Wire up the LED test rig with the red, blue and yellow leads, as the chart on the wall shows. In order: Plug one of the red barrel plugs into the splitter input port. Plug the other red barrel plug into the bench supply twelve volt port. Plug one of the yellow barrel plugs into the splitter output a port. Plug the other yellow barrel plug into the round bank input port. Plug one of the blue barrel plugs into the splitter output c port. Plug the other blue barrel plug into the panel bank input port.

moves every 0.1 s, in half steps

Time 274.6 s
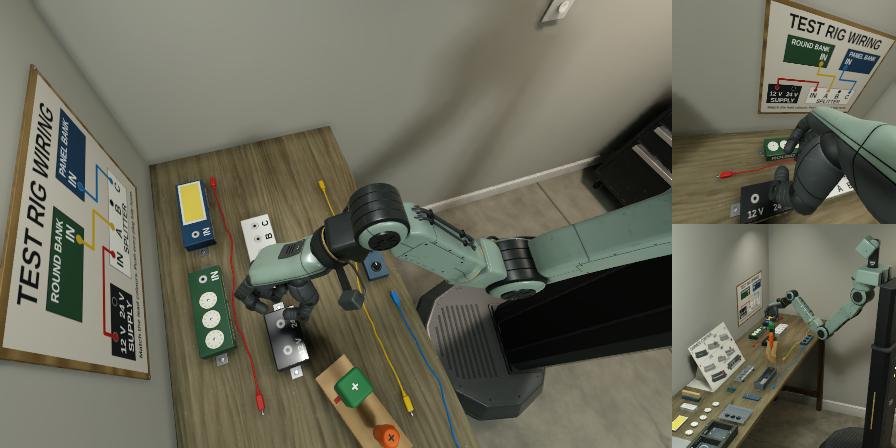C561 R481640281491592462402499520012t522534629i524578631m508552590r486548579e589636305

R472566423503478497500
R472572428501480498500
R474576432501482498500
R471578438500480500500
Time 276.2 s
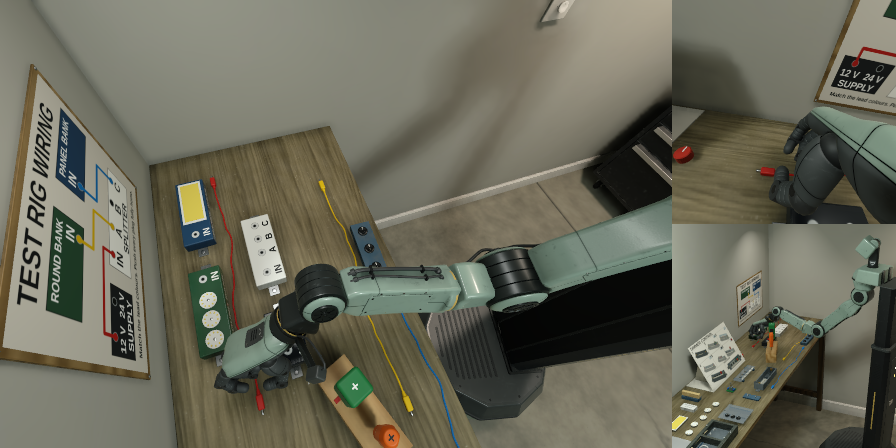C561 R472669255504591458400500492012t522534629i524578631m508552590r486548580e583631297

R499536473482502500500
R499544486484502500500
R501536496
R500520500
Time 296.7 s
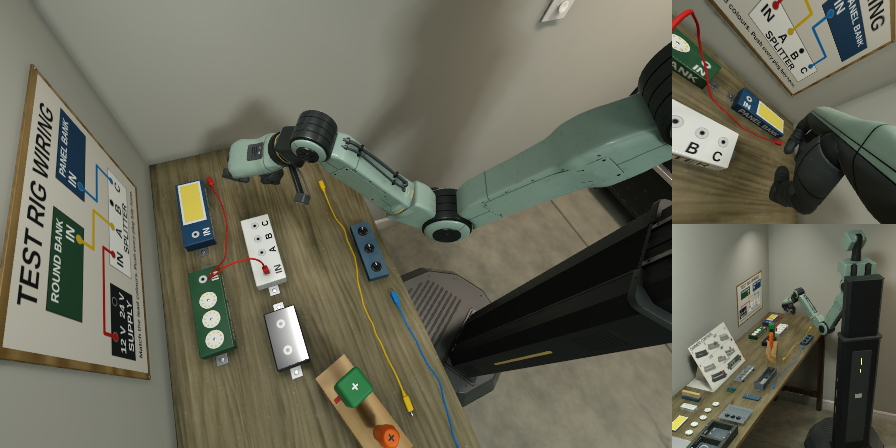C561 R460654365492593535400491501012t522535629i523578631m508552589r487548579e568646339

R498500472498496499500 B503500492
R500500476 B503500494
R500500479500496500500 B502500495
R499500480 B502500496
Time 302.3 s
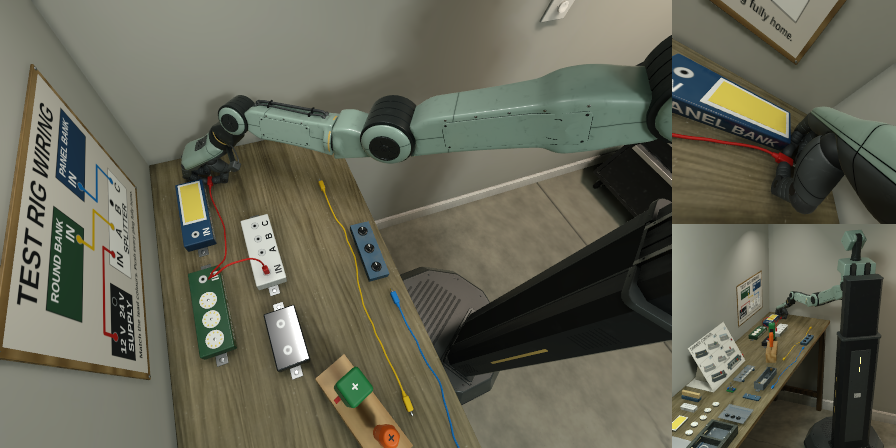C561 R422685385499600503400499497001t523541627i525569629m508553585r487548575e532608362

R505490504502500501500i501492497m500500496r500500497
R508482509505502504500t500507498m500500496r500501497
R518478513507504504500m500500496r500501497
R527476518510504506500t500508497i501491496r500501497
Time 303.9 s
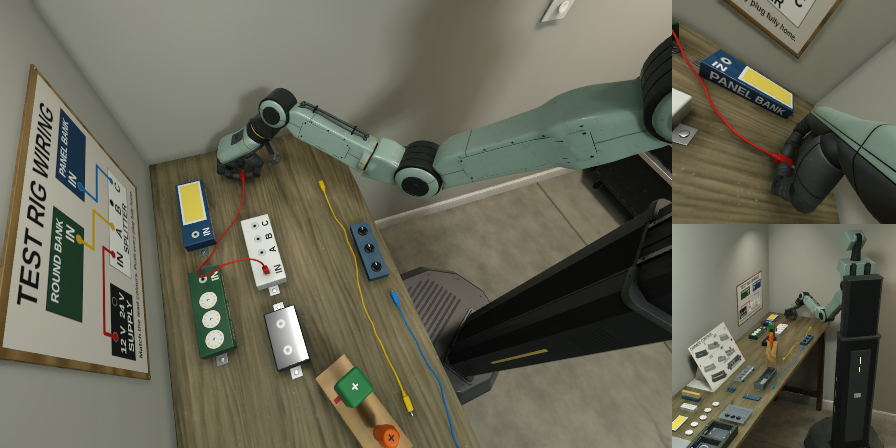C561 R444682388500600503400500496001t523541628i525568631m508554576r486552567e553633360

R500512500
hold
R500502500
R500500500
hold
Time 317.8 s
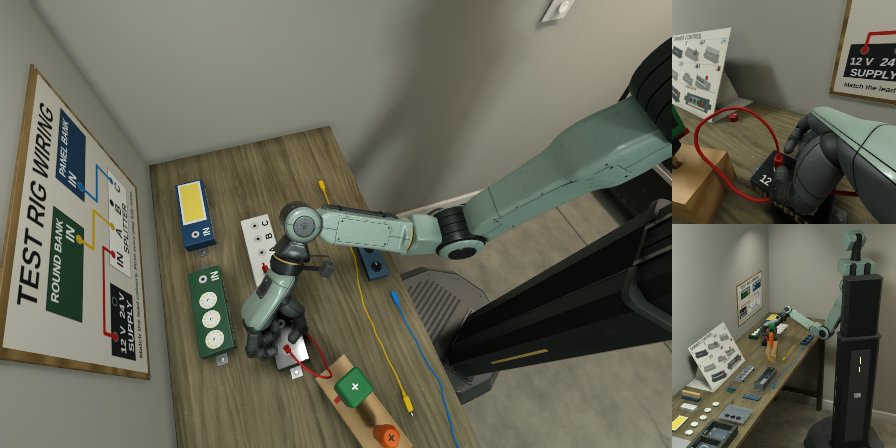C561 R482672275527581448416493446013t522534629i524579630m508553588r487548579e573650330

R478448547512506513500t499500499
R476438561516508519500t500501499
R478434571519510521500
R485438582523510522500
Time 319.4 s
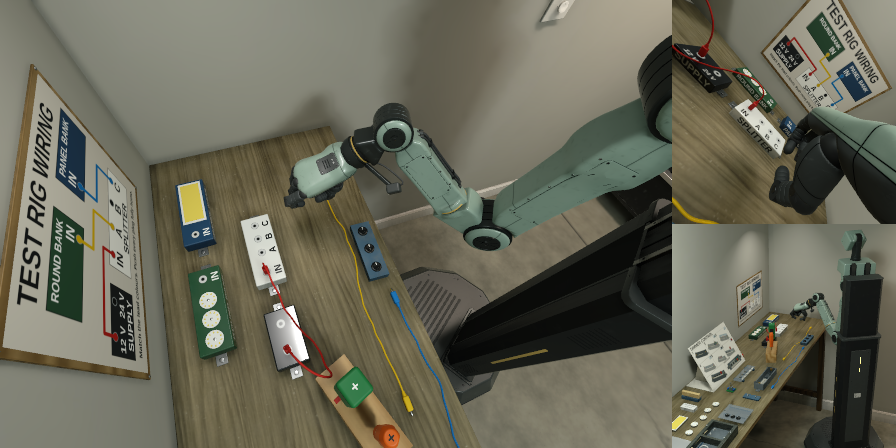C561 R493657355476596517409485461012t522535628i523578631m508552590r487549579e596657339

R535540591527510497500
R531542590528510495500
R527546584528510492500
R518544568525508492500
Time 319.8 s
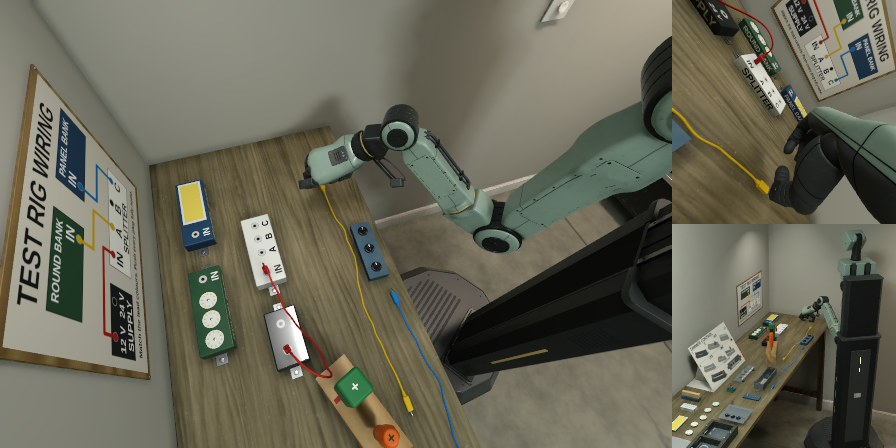C561 R500666375482591536406495465012t522535628i523578631m508552590r487549579e603658339

R509538545521506494500
R504526522514504496500
R502514507
hold
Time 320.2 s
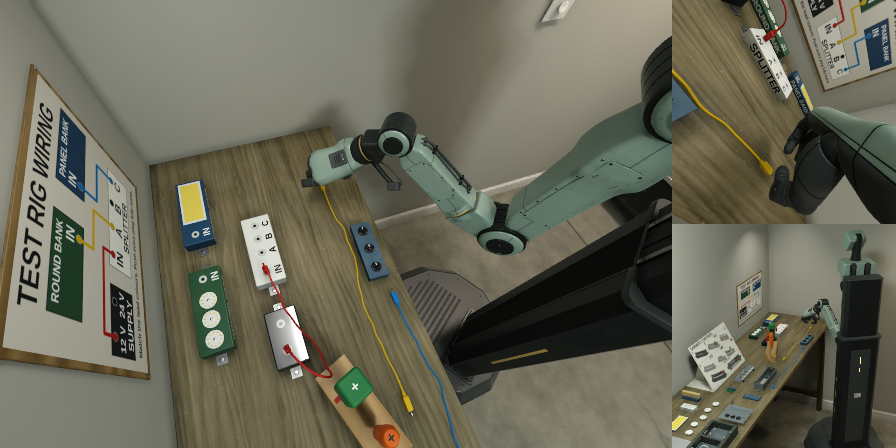C561 R501670380485589544405500467012t522535628i523578631m508552590r487549579e605658338

R498502499
hold
hold
hold
R499502504512500505500
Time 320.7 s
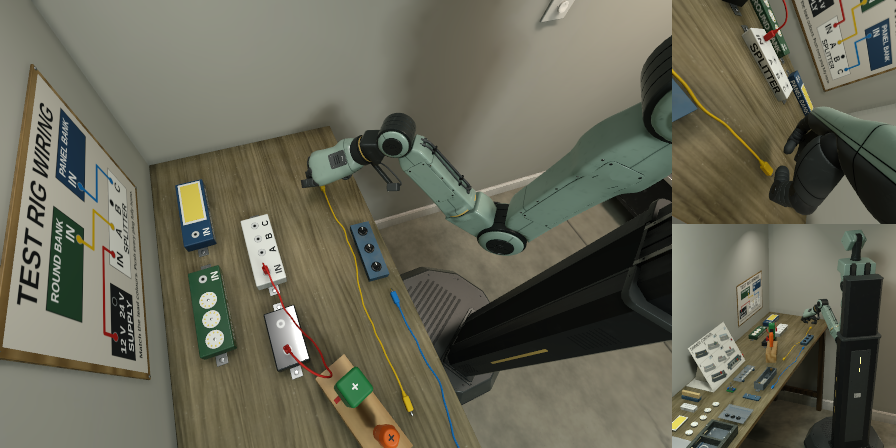C561 R501671379485588544405500467012t522535628i523578631m508552590r487549579e605658338

R496504510522502508500
R495512509528502511500
R495518509532500512500
R498526506533500510500
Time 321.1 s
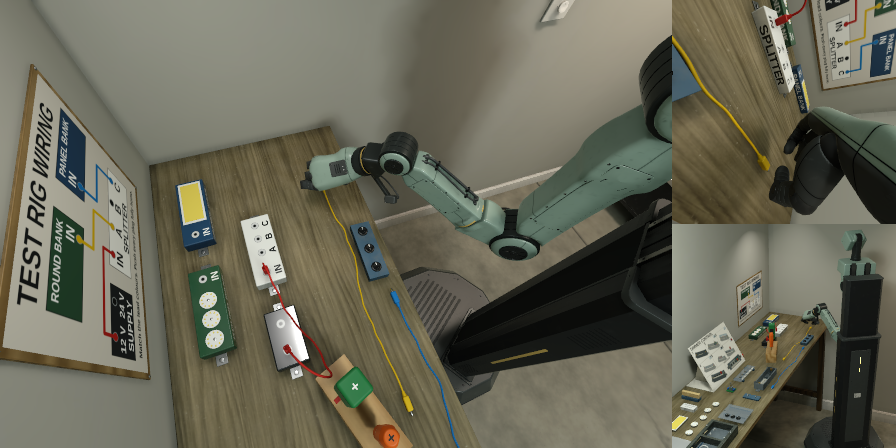C561 R499672382480577561405500468012t522535628i523578631m508552590r487549579e613659334

R499532504533500510500
R500534500526500509500
R501534498518500507500
R500528500
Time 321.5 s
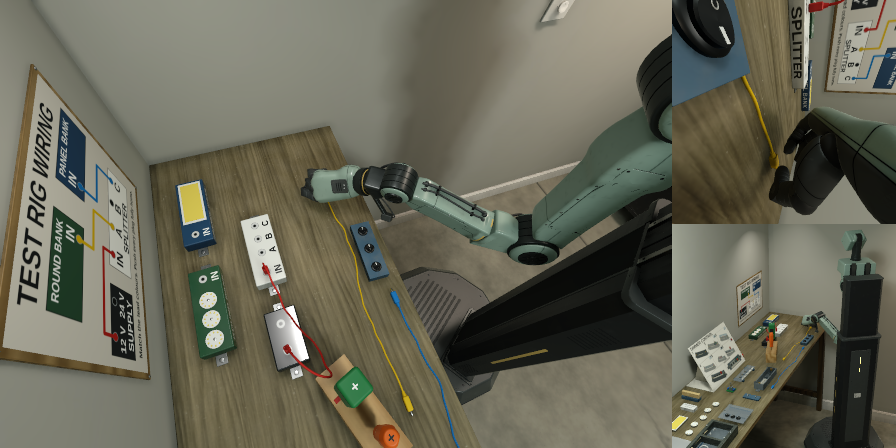C561 R499679383476562575405500469012t522535628i523578631m508552590r487549579e622659331

R500522500
R500516500
R500508500
R500504500
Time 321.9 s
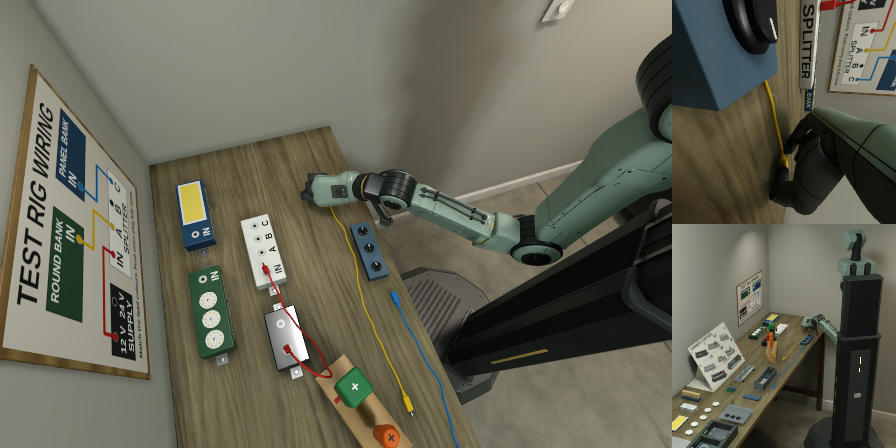C561 R499682383475561575405500469012t522535628i523578631m508552590r487549579e623659331

hold
hold
Rt500503501i500496500
Rt500504501i501495500
Rt500504500i501495500
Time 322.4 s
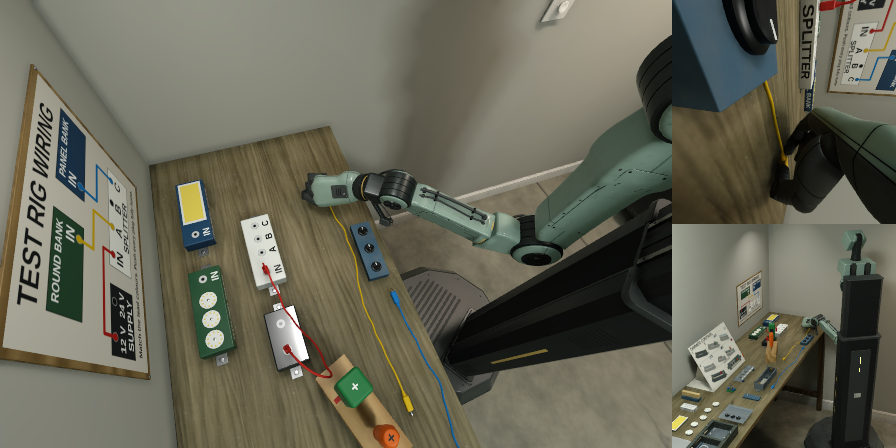C561 R499682383475561575405499469007t522537629i524576631m508552590r487549579e623659331

R502502501i501494500
Rt500502500
Ri501494500
Rt500502500i501494500
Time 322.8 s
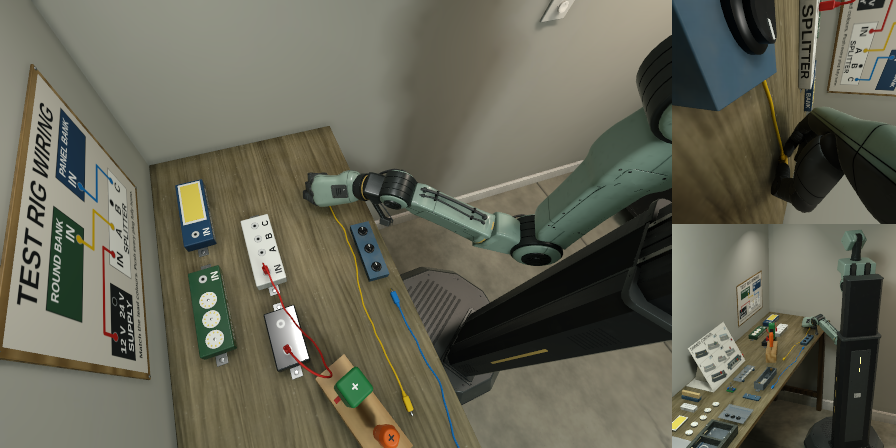C561 R499682383475561575405499469002t522540629i524570631m508552590r487549579e623659331

Rt500503500i501494500
Rt500502498i500497498
Rt501509495i501491494m500500497r500500497
Rt502515492i503486491m500500496
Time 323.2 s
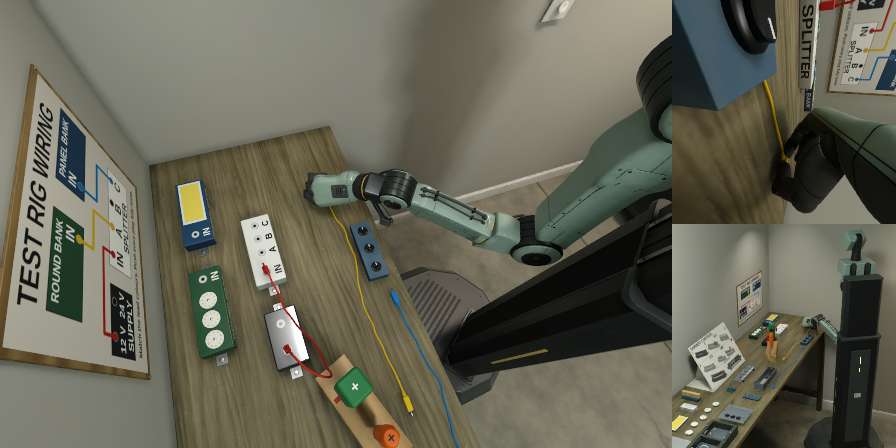C561 R499682383475561575405499469000t522541628i524568631m508552588r487549578e623659331

Rt502516492i503485490r500500496
R500500500t502516492i503483490m500500496r500500497
R500496500497498497500m500500496r500500497
R492482506491498498500m500500496r500500497
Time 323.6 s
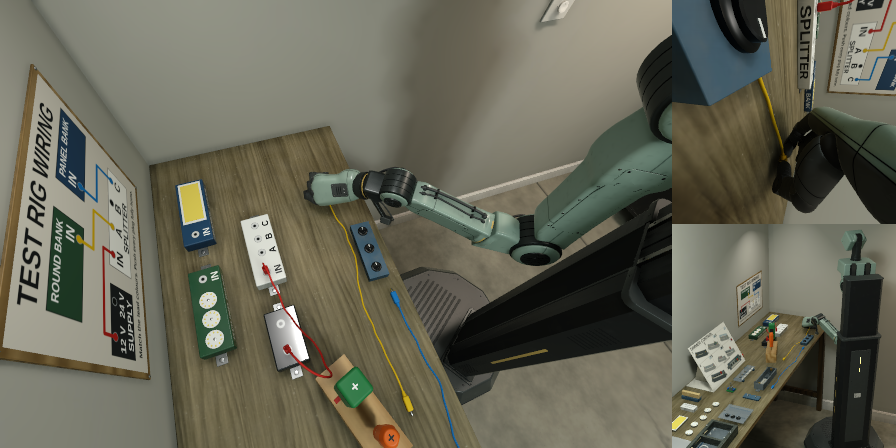C561 R499681384475563574405500468000t522542628i525569631m508552583r487549574e622659331

R478456516484496497500t502512494i501486492m500500496r500501497
R465442525476494495500t502508497i501490495m500500496r500501497
R450436533468494494500t502508497i502491495m500500496r500501497
R440436538468494494500t502510495i502488493r500501497
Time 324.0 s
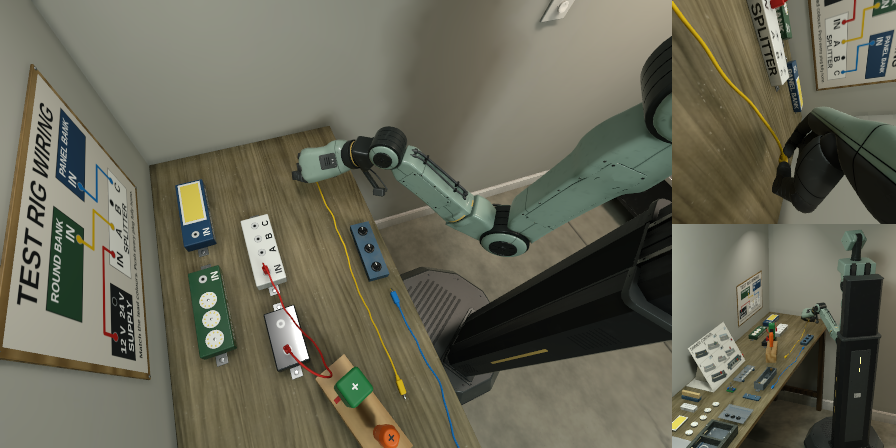C561 R490669389474577559407496464000t522542628i524569631m508552578r487550570e606658337

R433440540470492495500t503512494i503487492m500501498
R432442539469492497500t503514493i503485491r500501498
R429442536469492497500t503516492i504484490m500502499r500501499
R426442534469492497500i501483490
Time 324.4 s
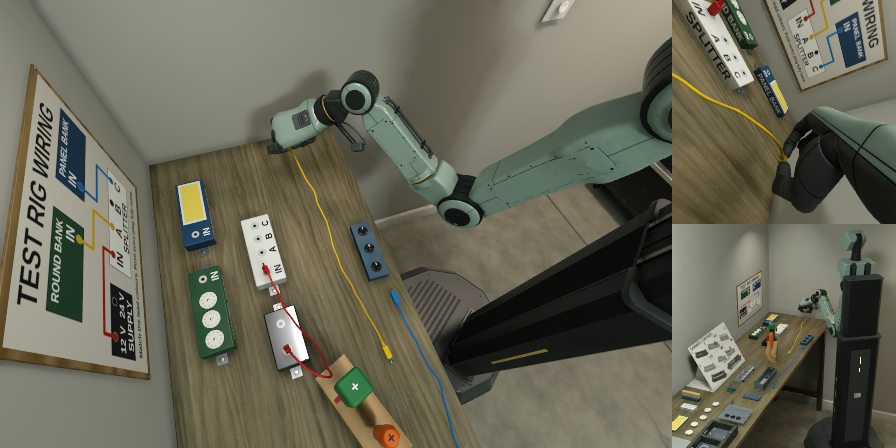C561 R474657396474589538409490460001t522541628i524568631m508554576r487551567e582652352

R422444526469492497500
R423446513469492497500i504483489
R437456490470492495500
R455470472474492496500
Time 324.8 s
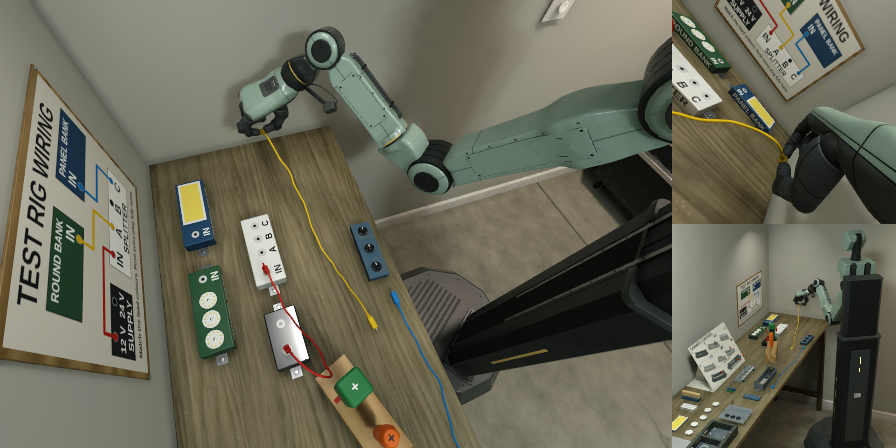C561 R459647396476596515411484457001t522541628i524568631m508554576r487551567e563638365

R470486445475492492500i503484490
R480496419474492488500t503512495i503488493m500500499r500501499
R489506406473492485500t502507497i501492495
R499514404473490482500t501508497
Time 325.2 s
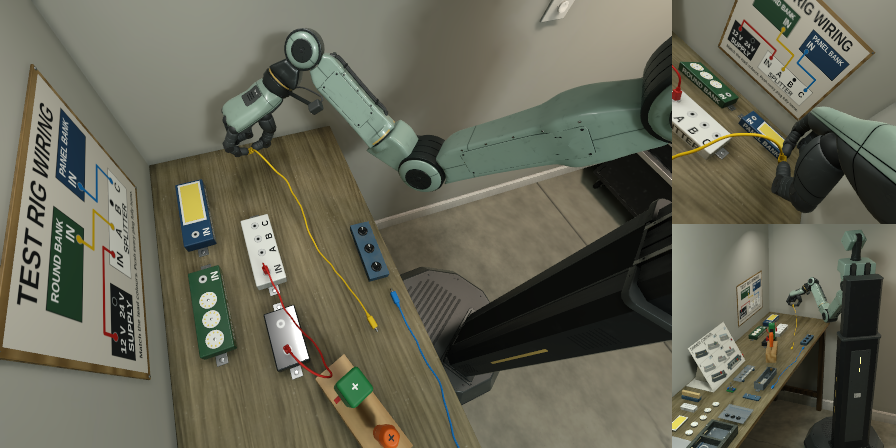C561 R456647377486599494412485455001t522541628i525568631m508554575r487552567e557634365

R506520402474490481500t502510496i500490494
R511524401474492481500t502512495i502488493r500500501
R514530404474492478500t502510496i502490494
R514534404474490478500t502512494i502488492
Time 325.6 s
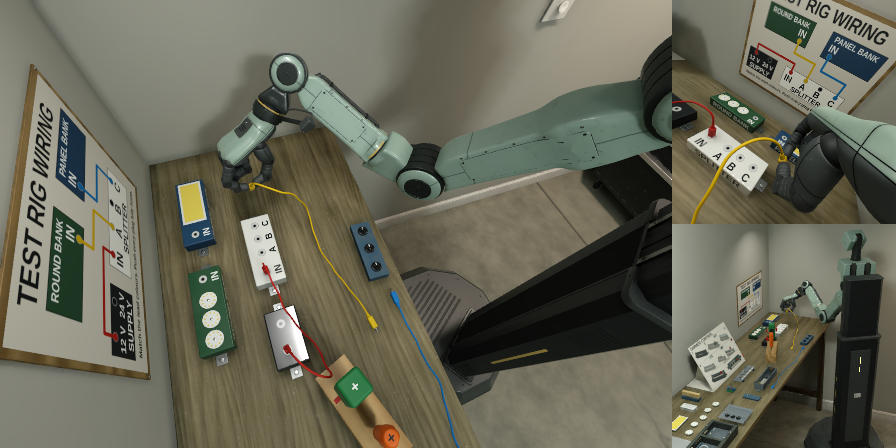C561 R459652355503597475413490451001t522541629i524568631m508554575r486552567e554635359

R514536407473490476500t503514493i503486491m500500501
R513540411473492476500t502515492i503485490
R512542418474492475500t503517491i504484489
R513544424474492475500t502515493i502485491
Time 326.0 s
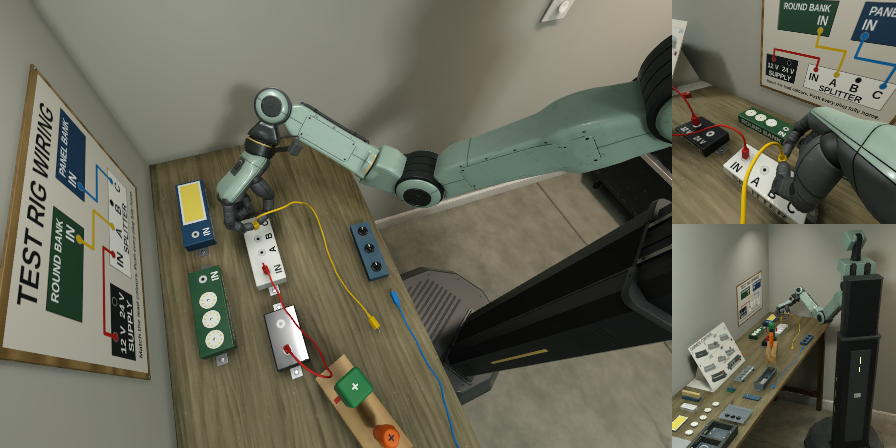C561 R463661335523588457415496447001t522541628i525568631m508554576r486552567e553635354

R509540444477494480500t503516492i502483489
R506534468482498487500i504483490
R503520487490500494500t503517491
R501510496497500497500t502516492i503484490
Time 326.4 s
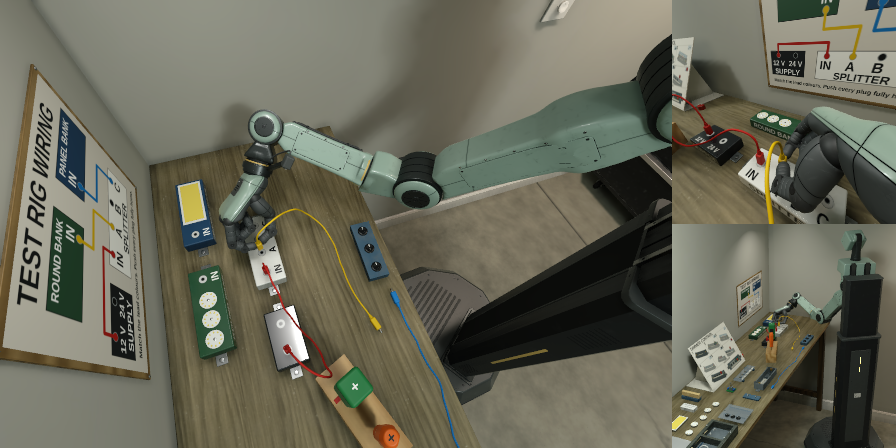C561 R464667328531580448416498445001t523541629i524568631m508554576r486552567e551634353

R500502500498500499500t502512495i503488493m500500499r500500499
R500500500t501507497i501492495
hold
Rt502507497
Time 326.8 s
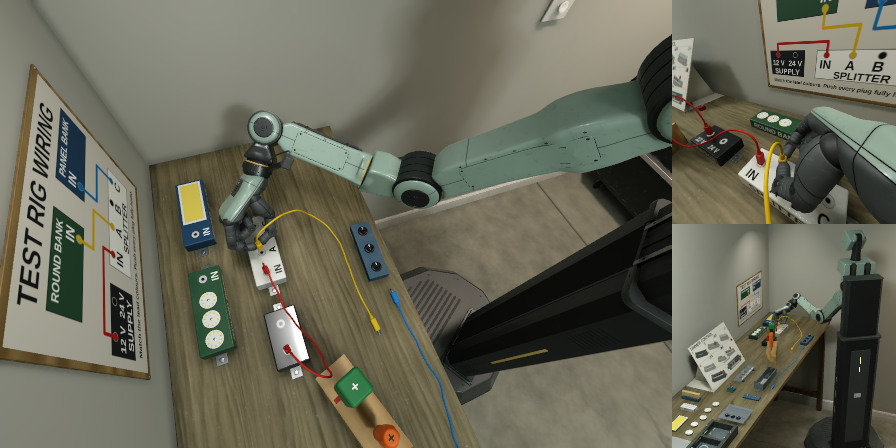C561 R464667328532579448416498445001t522541629i524568631m508554575r487552567e551634353

hold
hold
hold
hold
R500504500
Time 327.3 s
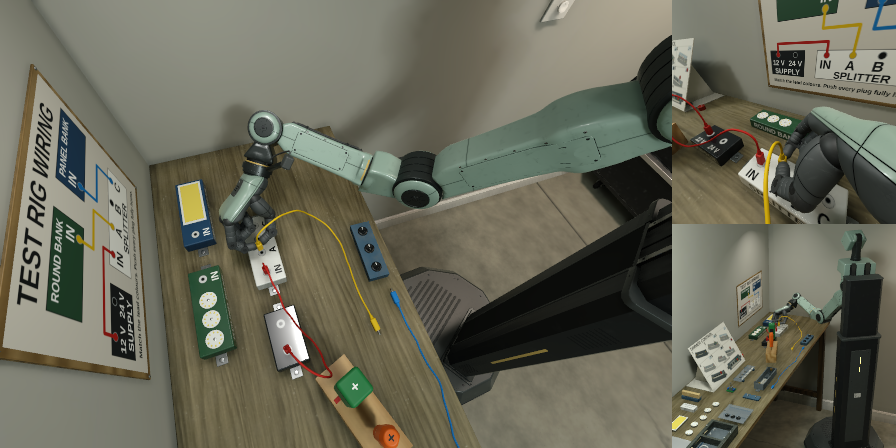C561 R464667328532579448416498446001t523541629i524568631m508554575r487552567e551634353

R500508500499500502500
R500512500
R500514500
R500512500
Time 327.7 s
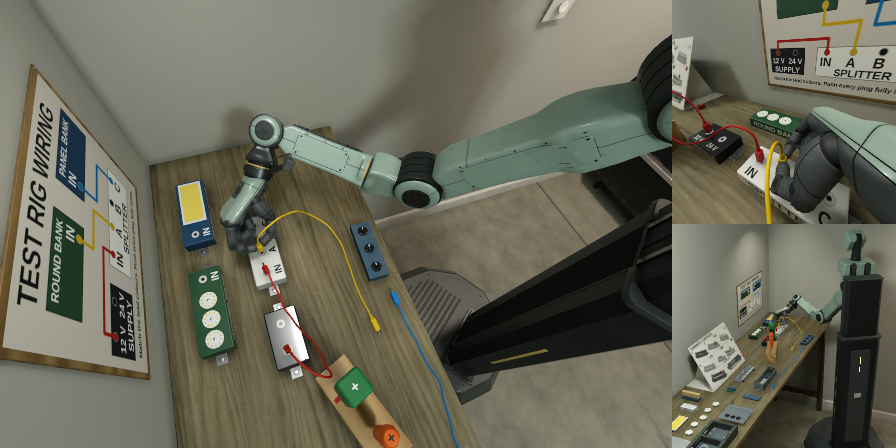C561 R464670328531579447416497446001t523541629i524568631m508554575r487552567e551634353

R500510500
R500508500
R500508500
Rt501508496i502491495m500500501r500500501
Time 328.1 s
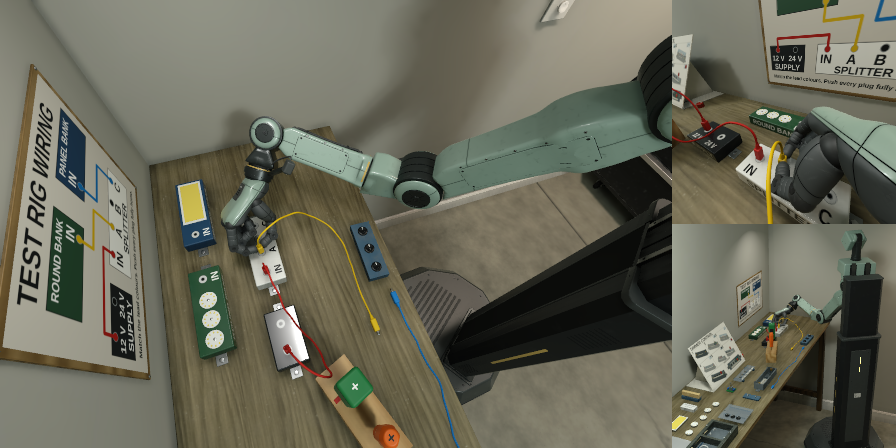C561 R464672328531579448416497445001t524541629i524568631m508554575r487552567e551634353

Rt500510495i502490494
Rt500512495i502488494
Rt501514494i503487493
R501504498t502518491i504483489
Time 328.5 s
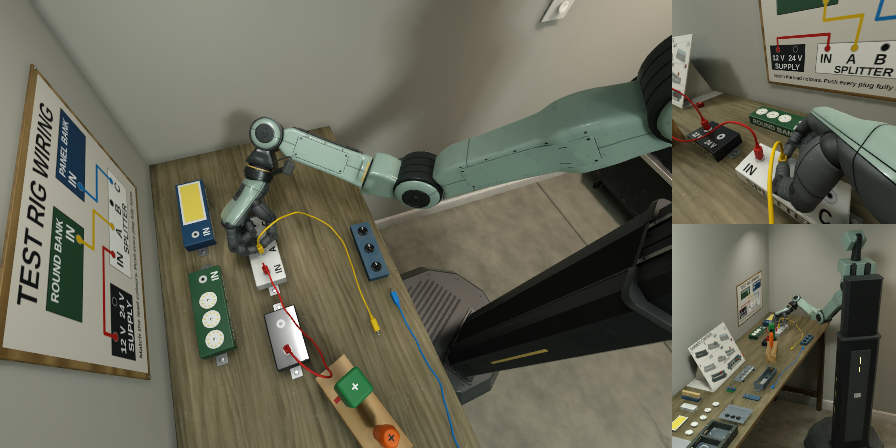C561 R464672328531579448416497445001t523541628i525568631m508554576r486552567e551634353

Rt502522488i504480486
R500504497t503523488i503479486
R501506498
R501510498
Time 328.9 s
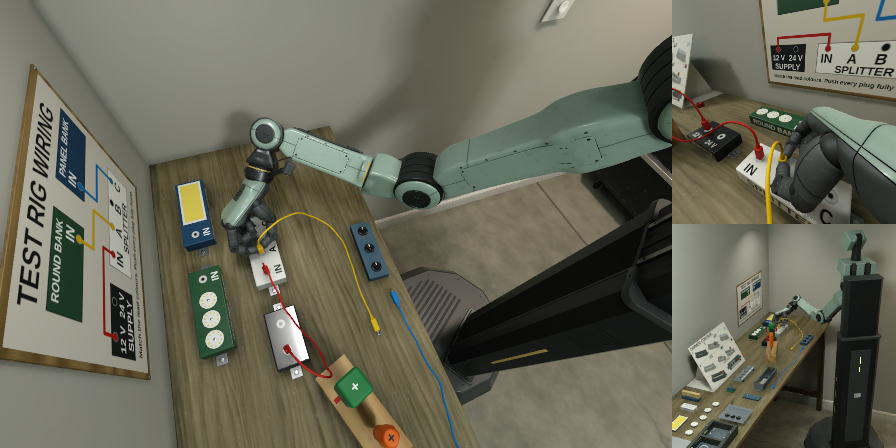C561 R464672328531579448416497445001t523541629i524568631m508554576r486552567e552634353

R501514498
R501516498
R501518498
R501520498
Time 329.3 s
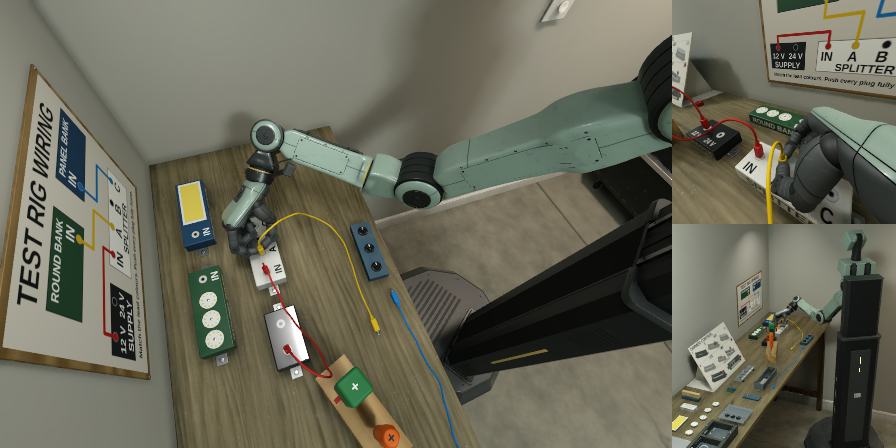C561 R464673328531579447416496446001t523541629i524568631m508554576r486552567e552634353

R501522498
R501526498
R501530498
R496502499500500500500
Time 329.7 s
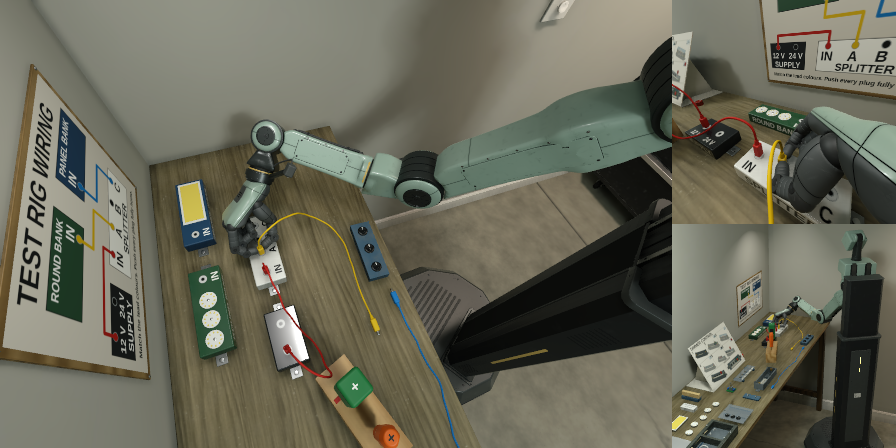C561 R464674328530580447416496445001t525541628i524568631m508554576r486552567e551634353

hold
hold
hold
hold
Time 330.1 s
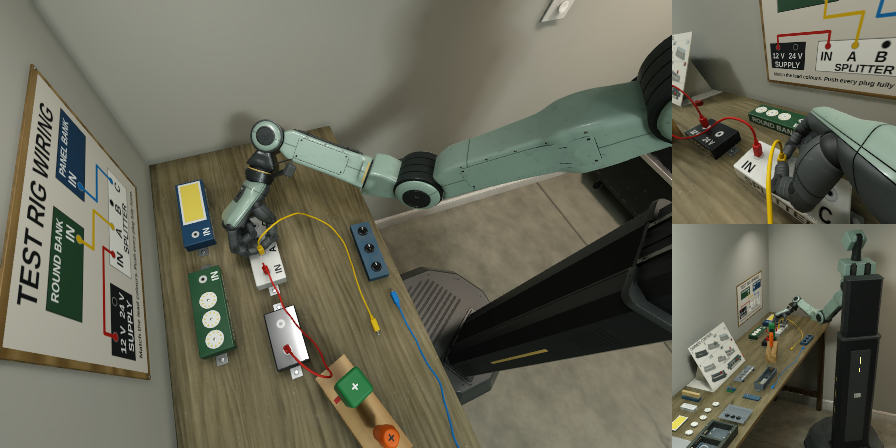C561 R464674328530580448416496445001t525541629i524567631m508554576r486552567e551634353

hold
R498500499
R498498499
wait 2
Rt500513494i502488493
R498500499t500499500i500499500
Ri500501500
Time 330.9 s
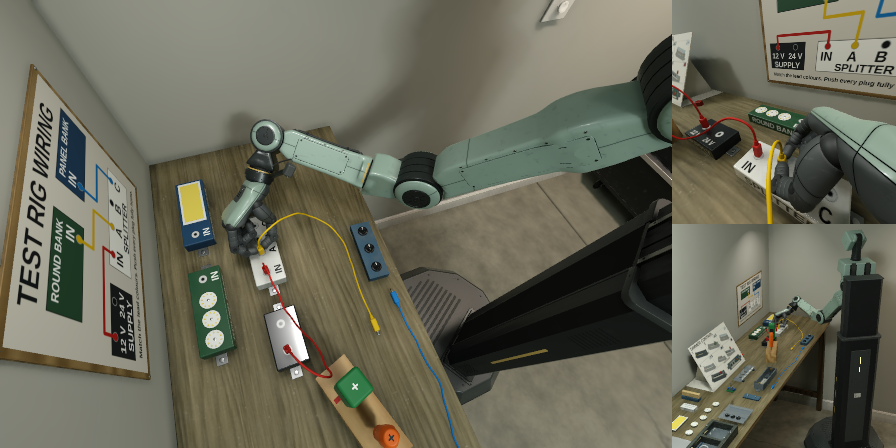C561 R464673328530580447416496445002t525540629i524568632m508554576r486552567e552634353

Rt500499500
Ri500501500
Rt500499500i500501500
Rt500495500i499506499m500500501r500500501
Rt499491501i499510499m500499506r500498505
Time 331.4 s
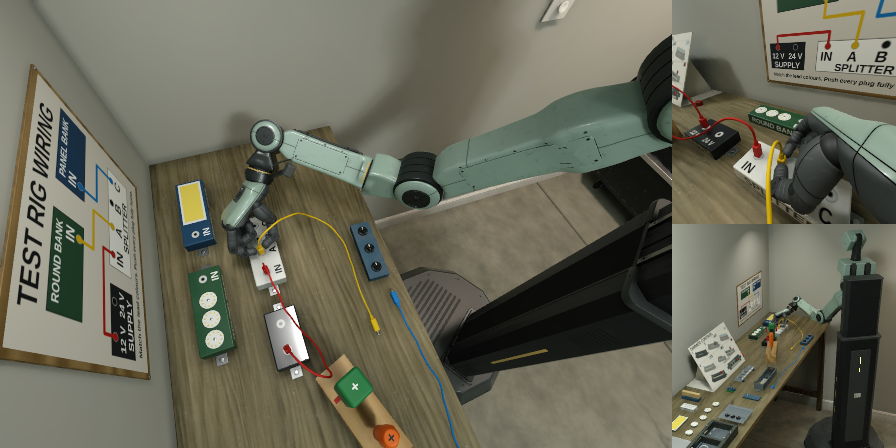C561 R464674328530580447416496445009t525536629i524572631m508554577r486552568e552634353

Rt498493500i499508499m500500507r500499506
Rt498499500m500500507r500499506
Rt499503499m500500506r500499506
R499500502m500499505r500498505
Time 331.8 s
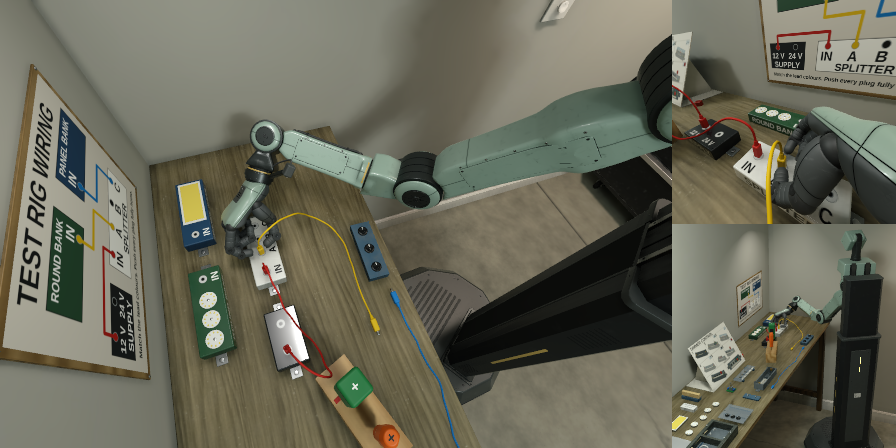C561 R464674328530580447416496445014t523533629i523578630m508554586r487550577e552634353

R496496505m500499504r500498504
R494488510501502498500t500501500
R489474522503506500500m500500502
R479460537507510501500m500500501
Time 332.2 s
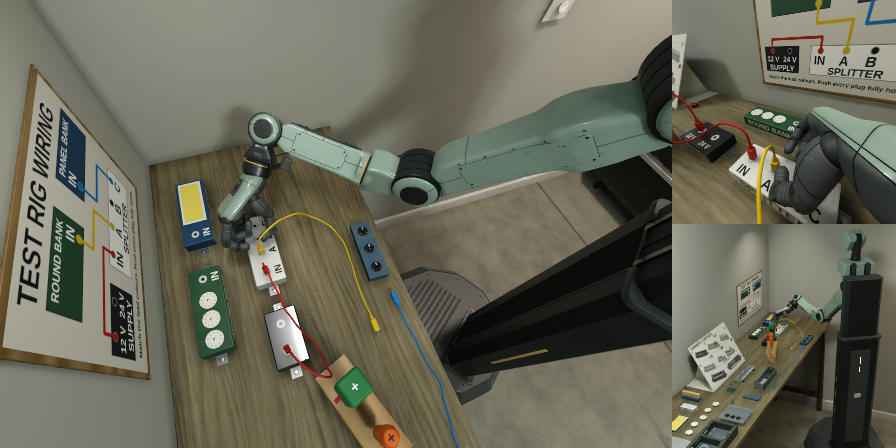C561 R461670331529580448415497448012t523534629i523579630m508553589r487548579e550633354

R476448546511514499500
R483440544513516500500
R499442531511514499500
R517448514508508499500
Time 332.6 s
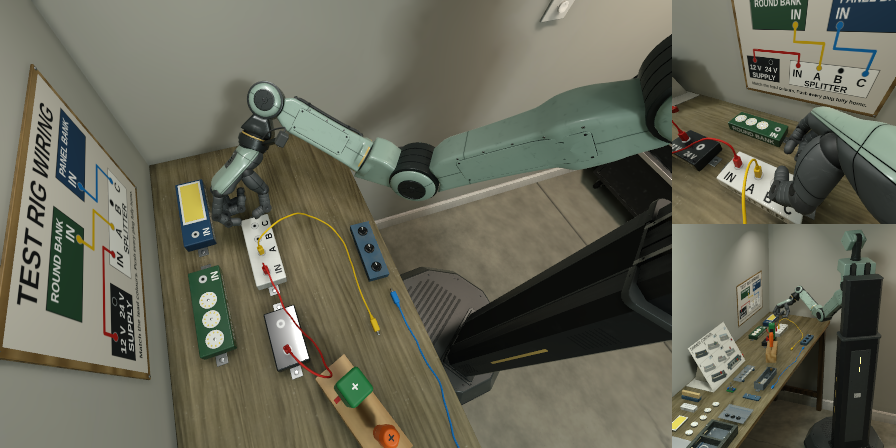C561 R459659339524584452410501457012t523534629i523579630m508553589r487548579e550631356

R535456496
R558460479503500500500
R575468465501498498500
R586478453500496500500
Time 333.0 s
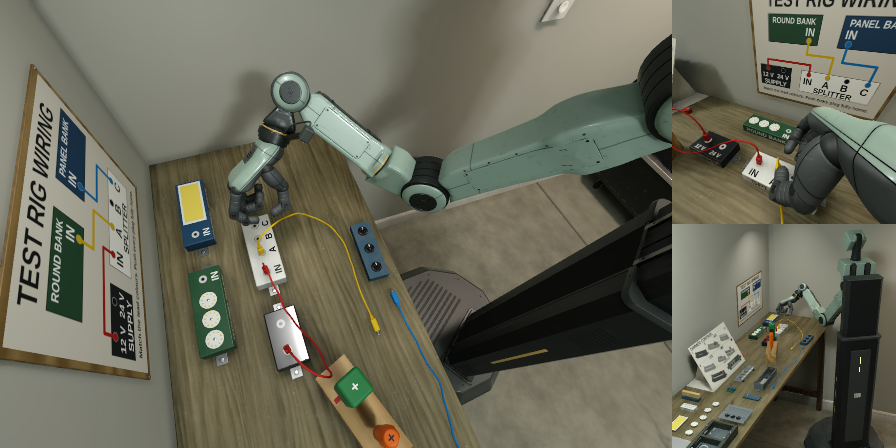C561 R473649334523586454409502458012t523535629i523579630m508553589r487548579e557638353

R588492444500494500500
R588504441500494500500
R585512441502496501500
R585518441502498501500
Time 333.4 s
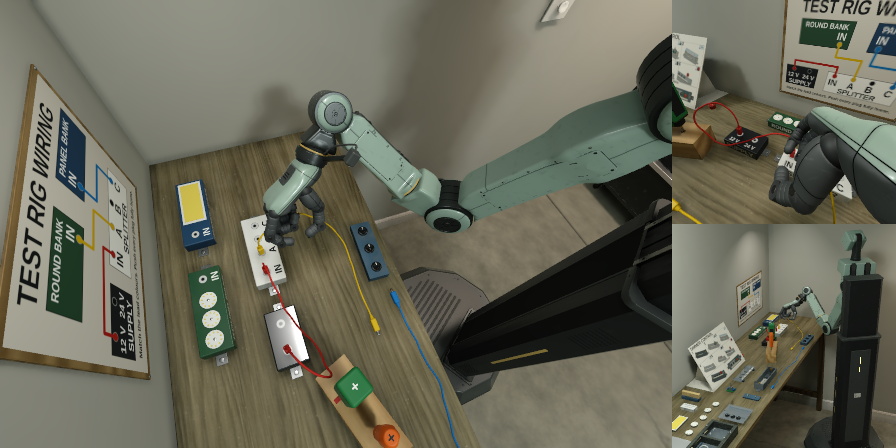C561 R492650322522587456410500456012t523535629i523579630m508553589r487548579e571648346

R585524441502500501500
R582532442502502501500
R579536442503502503500
R578540440506504502500
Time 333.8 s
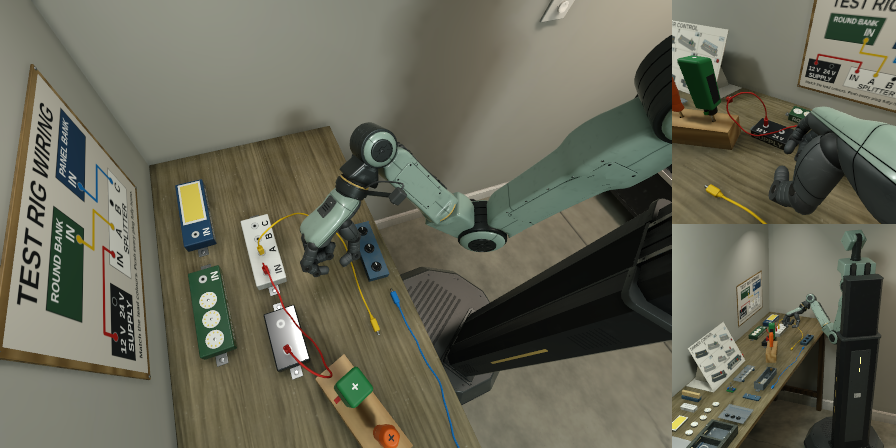C561 R509657309519589459409500458012t523535629i523579630m508553589r487548579e591656338

R575546443506506502500
R574552445506508502500
R566554451509508502500
R555552461509508502500
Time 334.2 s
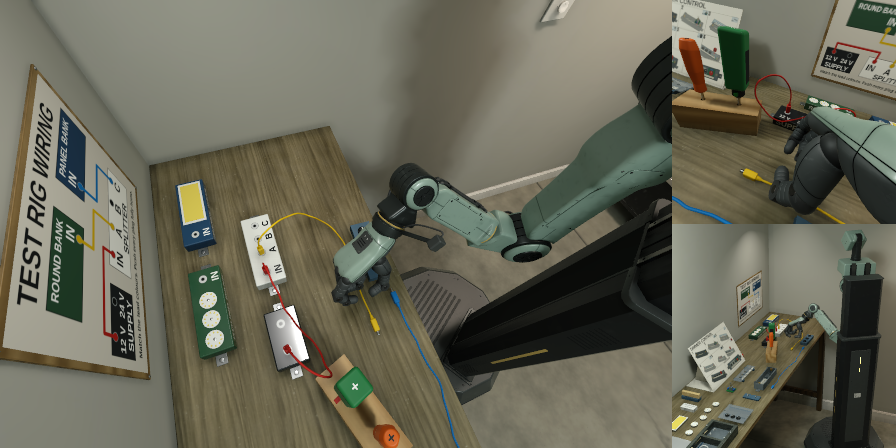C561 R524669298514592463407500464012t523535629i523579630m508553589r487548579e615659333

R535542475506508502500
R515524489
R503508497
hold
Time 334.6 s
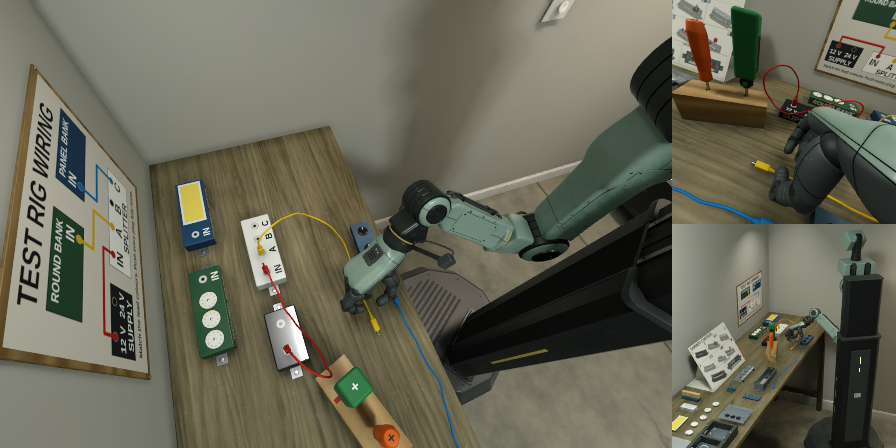C561 R528673296513593465406500467012t523535629i523579630m508553589r487548579e625658334

hold
R500500500
hold
hold
R509512481493500496500
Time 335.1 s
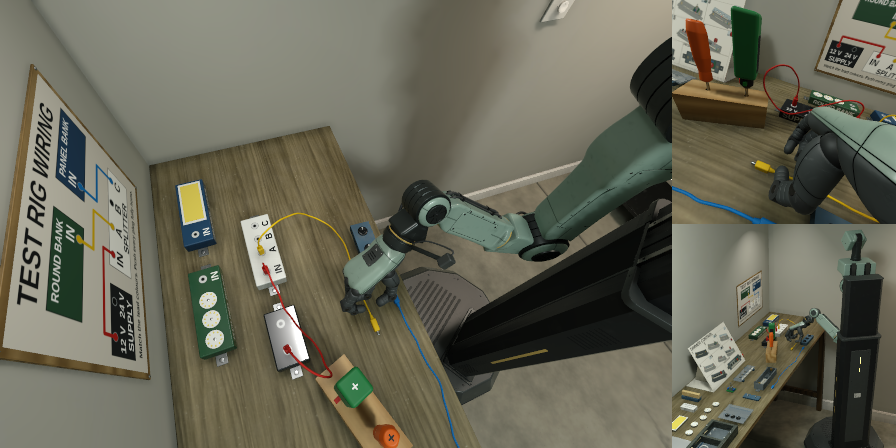C561 R528673296513593465406500467012t523535629i523579630m508553589r487548579e625658334

R516526463482498493500
R513538469481498494500
R507544485485500495500
R504538495
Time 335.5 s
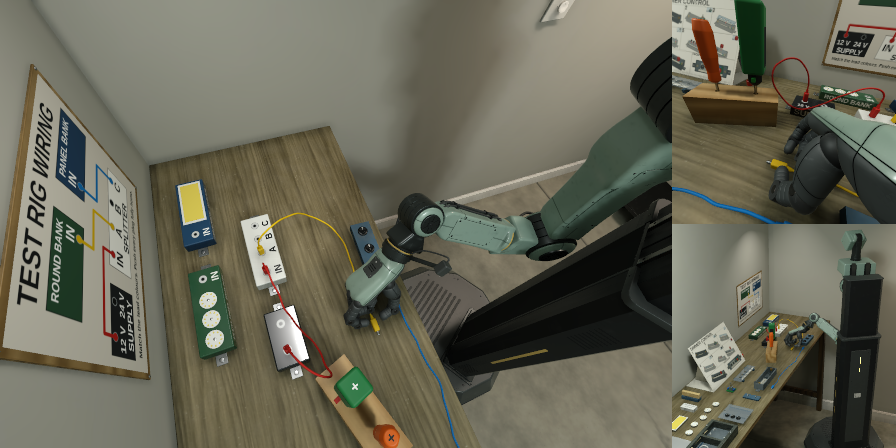C561 R530681289517587454406501466012t523535629i523579630m508553589r487548579e629658334

R500524500497500500500
R500512500
R500508500
hold
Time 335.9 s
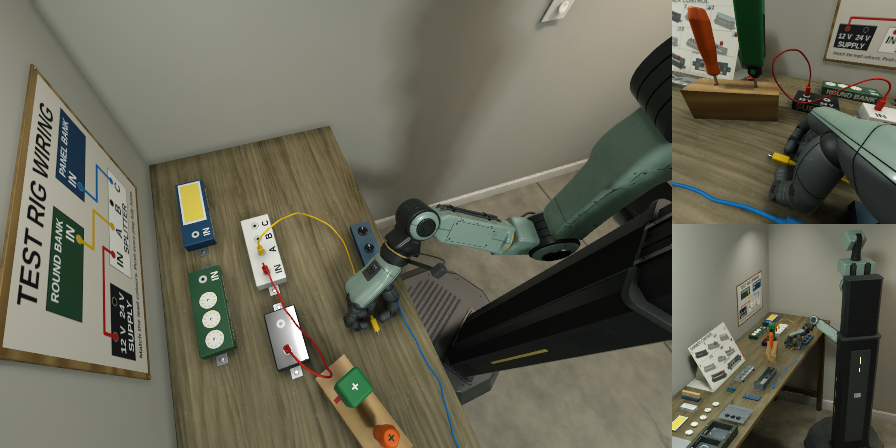C561 R530684289517587453406500465012t523535628i523579630m508553589r487548579e631658334

Rt499500500
Ri500499500
hold
Rt499501500i500499500
Rt499505500i500496500
Ri500495500
hold
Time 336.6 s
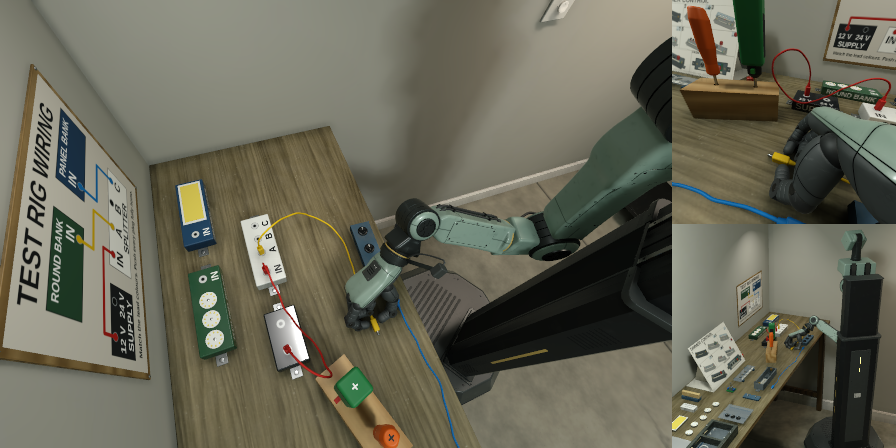C561 R530684289517587453406500465007t523538628i524575630m508553589r487548579e631658334

Ri501495500
Ri500495500
hold
Rt499502500i500495500
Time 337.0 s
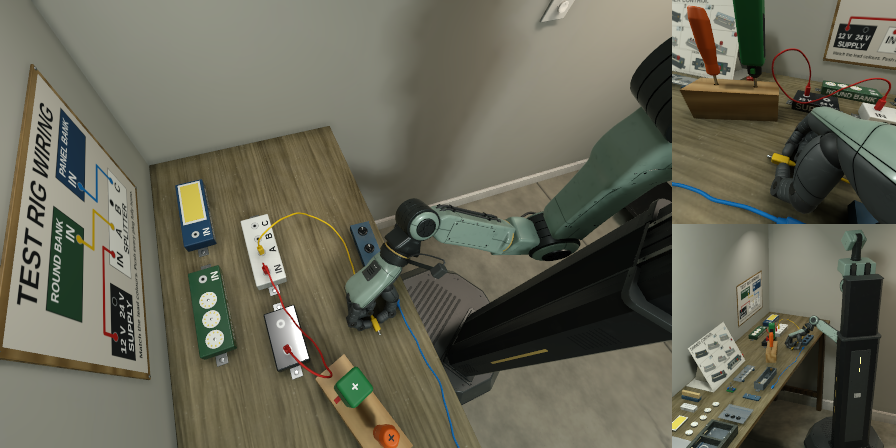C561 R530684289517587453406500466003t523539628i524570631m508553589r487548579e631658334

Rt500500501i500500501
Rt500505498i501494497m500500499r500500499
Rt501513494i502488493m500500496r500500497
Rt502518492i504483490r500500496
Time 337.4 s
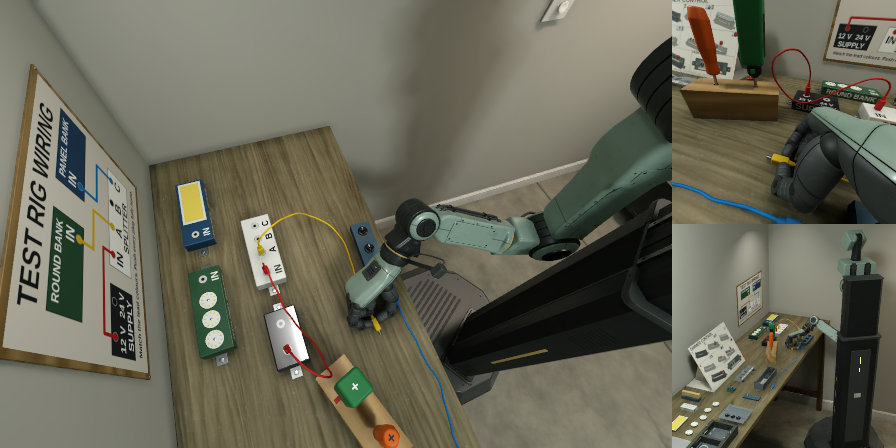C561 R530684289517587453406500466001t523540628i525568630m508553588r487548578e631658334

R500500500m500500496
R500492500504500501500m500500496r500500497
R496478499509500502500t502517492m500500496r500500497
R484454500515500505500t501513494i503487492m500500496r500500497
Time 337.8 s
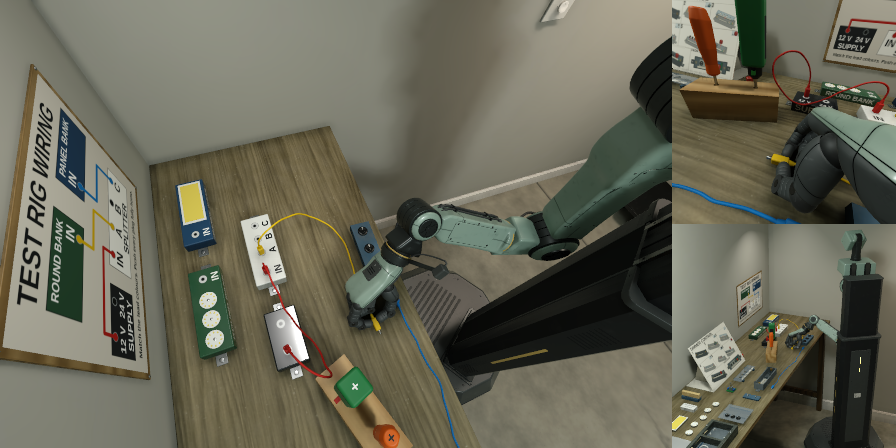C561 R530682289516588456406500466000t523541628i524568631m508553582r487548574e630658334

R470434504522502506500t501510495i502489494m500500496r500501497
R456428505530502505500t501511494i502488493m500500496r500501497
R445428505534502506500t501513494i502486492m500500497r500501497
R437432506536502507500t502515493i503485491m500501497r500501497
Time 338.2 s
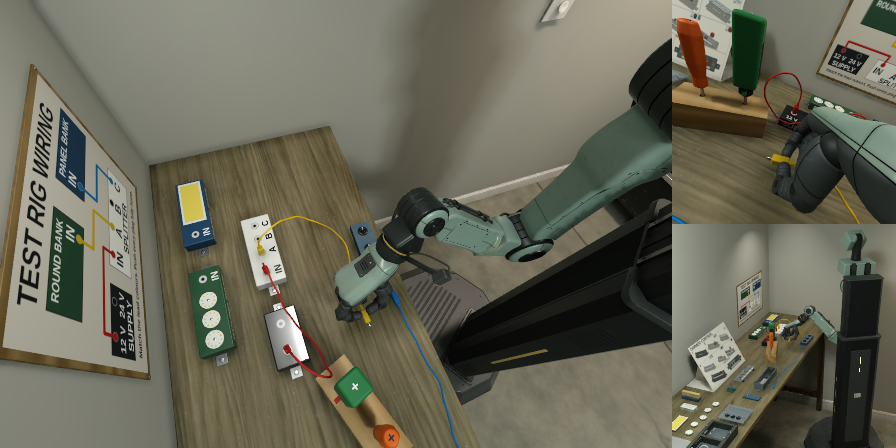C561 R521668291512596475405503468000t522541628i524568631m508553577r487549570e613659333

R430438508535504509500t503517492i504483490r500501498
R424444508533504507500r500502499
R421448509535506509500t502514493i502485491r500502499
R418456509533506510500t503516491i504483489
